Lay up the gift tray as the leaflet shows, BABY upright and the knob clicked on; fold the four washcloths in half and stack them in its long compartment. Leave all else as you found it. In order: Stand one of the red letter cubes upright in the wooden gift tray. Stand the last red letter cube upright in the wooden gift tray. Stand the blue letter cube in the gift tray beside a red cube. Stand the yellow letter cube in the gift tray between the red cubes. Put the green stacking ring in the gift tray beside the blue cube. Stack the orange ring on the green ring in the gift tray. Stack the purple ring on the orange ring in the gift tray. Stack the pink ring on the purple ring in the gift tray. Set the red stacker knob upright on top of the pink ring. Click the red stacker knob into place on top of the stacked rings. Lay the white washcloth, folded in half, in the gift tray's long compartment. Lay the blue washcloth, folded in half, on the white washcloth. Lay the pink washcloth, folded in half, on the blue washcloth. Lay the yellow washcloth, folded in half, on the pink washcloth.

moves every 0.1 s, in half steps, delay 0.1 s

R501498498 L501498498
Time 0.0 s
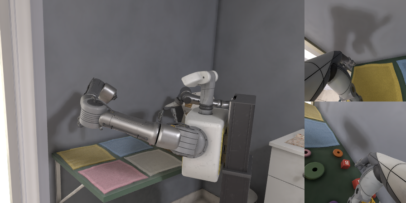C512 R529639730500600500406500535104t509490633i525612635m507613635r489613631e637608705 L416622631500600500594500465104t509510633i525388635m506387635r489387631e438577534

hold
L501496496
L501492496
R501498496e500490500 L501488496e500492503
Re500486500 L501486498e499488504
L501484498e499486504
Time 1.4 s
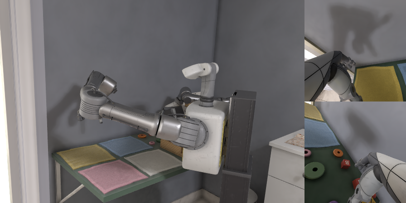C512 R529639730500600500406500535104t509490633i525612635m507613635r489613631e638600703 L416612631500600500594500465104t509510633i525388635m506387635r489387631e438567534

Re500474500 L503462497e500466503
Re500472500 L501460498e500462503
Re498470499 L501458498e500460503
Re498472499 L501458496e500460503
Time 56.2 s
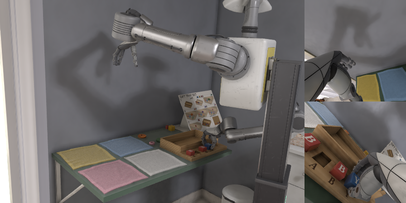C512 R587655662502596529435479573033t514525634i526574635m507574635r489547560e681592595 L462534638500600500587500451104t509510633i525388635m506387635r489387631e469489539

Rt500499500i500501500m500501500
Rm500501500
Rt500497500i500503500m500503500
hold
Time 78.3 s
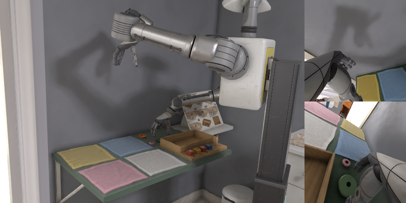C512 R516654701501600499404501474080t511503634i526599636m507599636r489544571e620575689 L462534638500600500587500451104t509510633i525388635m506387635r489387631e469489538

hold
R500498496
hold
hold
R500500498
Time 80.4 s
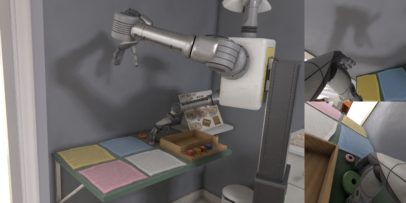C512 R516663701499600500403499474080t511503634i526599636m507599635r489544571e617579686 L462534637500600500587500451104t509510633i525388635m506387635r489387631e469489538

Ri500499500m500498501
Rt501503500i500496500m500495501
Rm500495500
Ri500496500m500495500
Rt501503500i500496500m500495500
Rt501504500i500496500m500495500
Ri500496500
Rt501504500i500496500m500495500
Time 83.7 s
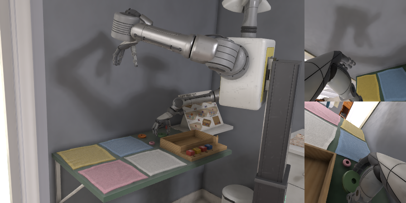C512 R518651700500600500404500472059t512512634i526587635m507587635r489546560e623574690 L462534638500600500587500451104t509510633i525388635m506387635r489387631e469489538

R560424480498482498500t501522497
R573440478498478498500t501522497
R581452476498474498500t501522497
R587466473498472498500t501522497
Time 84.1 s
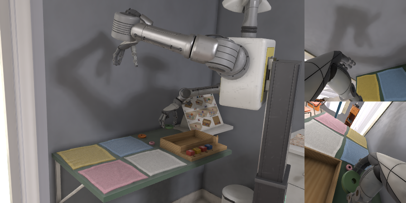C512 R527637698500600501407500463059t512512634i526587635m507587635r489547560e635563695 L462534638500600500587500451104t509510633i525388635m506387635r489387631e469489538

R592474471498470498500t501522497
R593480472498470500500t501522497
R593482472498470500500t501522497
R595488472498470498500t501522497
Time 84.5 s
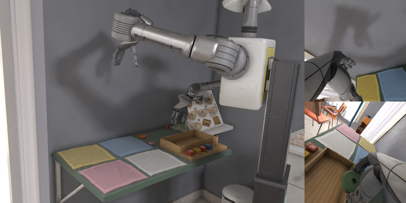C512 R547630692500600501418500443059t512512634i526587635m507587635r489547560e649551697 L462534638500600500587500451104t509510633i525388635m506387635r489387631e469489538

R595490472498470498500t501522497
R595492472498468498500t501522497
R593494472498468498500t501522497
R593496472498468498500t501522497
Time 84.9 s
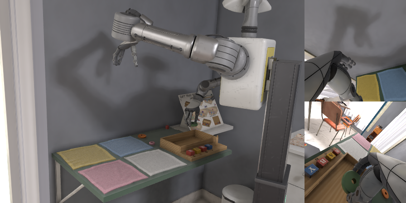C512 R566628687500600501432501427059t512512634i526587635m507587635r489547560e660539697 L462534638500600500587500451104t509510633i525388635m506387635r489387631e469489538

R595498472498470498500t501522497
R596498470498470500500t501522497
R596502470498470500500t501522497
R587510473500472498500t501522497
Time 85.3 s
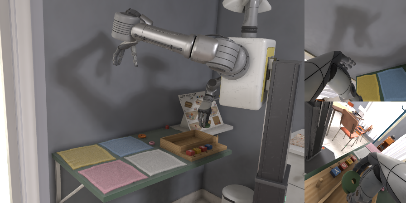C512 R586628681500600501449500414059t512512634i526587635m507587635r489547560e667529695 L462534638500600500587500451104t509510633i525388635m506387635r489387631e469489538

R577518474500476498500t501522497e511478495
R556530480498482498500t500522497
R536540486498490498500t500522497
R517540492500496500500t500522497
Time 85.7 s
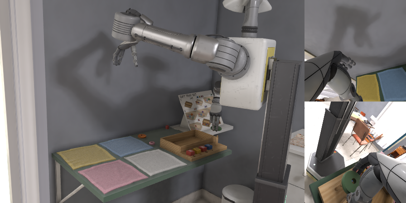C512 R601632676500600500464500407059t512512634i526587635m507587635r489547560e671523693 L462534637500600500587500451104t509510633i525388635m506387635r489387631e469489538

R507530495t500522497
R502514496t500522497
Rt500522497
Rt500522497
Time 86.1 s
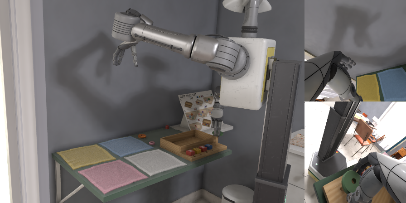C512 R603638676500600500466500406059t512512634i526587635m507587635r489547560e672529692 L462534638500600500587500451104t509510633i525388635m506387635r489387631e469489538

Rt500522497
Rt500522497
R500502498t500522497
R500508500t500522497
R500510498t500522497
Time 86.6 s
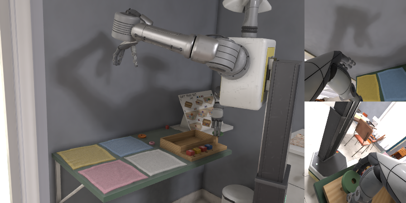C512 R603638676500600500466500406059t512512634i526587635m507587635r489547560e672529692 L462534638500600500587500451104t509510633i525388635m506387635r489387631e469489538

R500510498t500522497
R500508496t500522497
R500504498t500522497
R500502498t500522497
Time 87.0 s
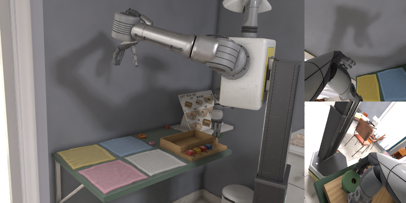C512 R603641676500600500466500406059t512512634i526587635m507587635r489547560e672532692 L462534638500600500587500451104t509510633i525388635m506387635r489387631e469489538

R500504498t500522497
R500504496t500522497
R500504496t500522497
R500504498t500522497
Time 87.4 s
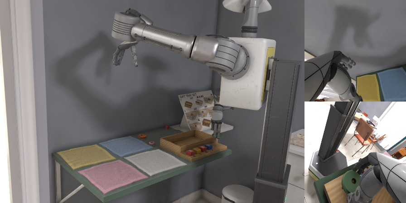C512 R603642676500600500466500406059t512512634i526587635m507587635r489547560e672533691 L462534638500600500587500451104t509510633i525388635m506387635r489387631e469489538

R500504498t500522497
R500504498t500522497
R500504498t500522497
R502504498t500522497
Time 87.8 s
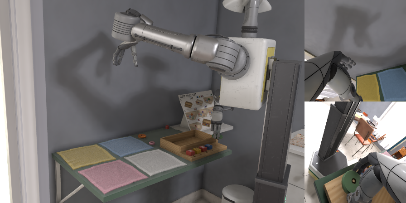C512 R603643676500600500466500406059t512512634i526587635m507587635r489547560e672534691 L462534638500600500587500451104t509510633i525388635m506387635r489387631e469489538

R502504496t500522497
R500506496t500522497
R500508498t500522497
R500508498t500522497
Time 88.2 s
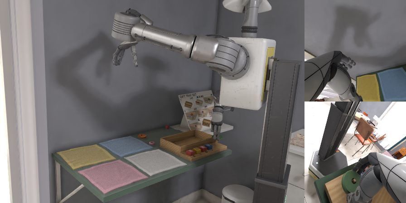C512 R603645676500600500466500406059t512512634i526587635m507587635r489547560e672536691 L462534638500600500587500451104t509510633i525388635m506387635r489387631e469489538

R500510496t500522497
R500510496t500522497
R502510498t500522497
R502510498t500522497
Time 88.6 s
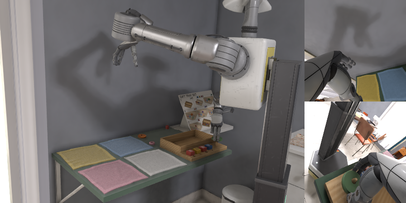C512 R603647676500600500466500406059t512512634i526587635m507587635r489547560e672538690 L462534638500600500587500451104t509510633i525388635m506387635r489387631e469489538

R500510498t500522497
R500510496t500522497
R500510496t500522497
R502510498t500522497
